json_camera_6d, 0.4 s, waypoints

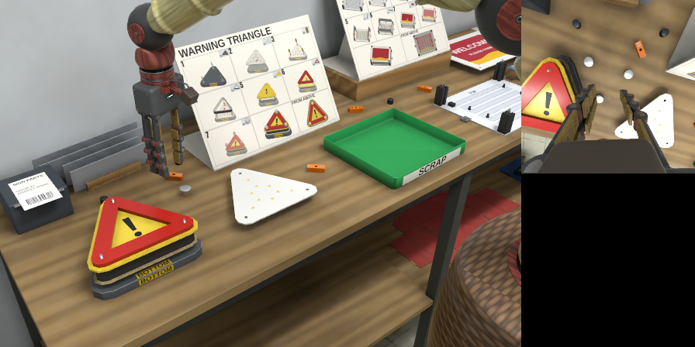R -189 -28 1099, 2 83 55, 57 -46 68, 44. Base. Camera 709, -1 -83 -55
{"arm": {"position": [-0.189, -0.028, 1.099], "rotation": [-0.824, -0.303, 0.478, 0.566, -0.464, 0.681], "gripper": 0.044}, "base": [0.000, 0.000, 0.000]}

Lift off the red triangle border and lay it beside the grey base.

{"arm": {"position": [-0.218, 0.033, 1.016], "rotation": [-0.913, -0.210, 0.351, 0.409, -0.506, 0.759], "gripper": 0.044}, "base": [0.000, 0.000, 0.000]}
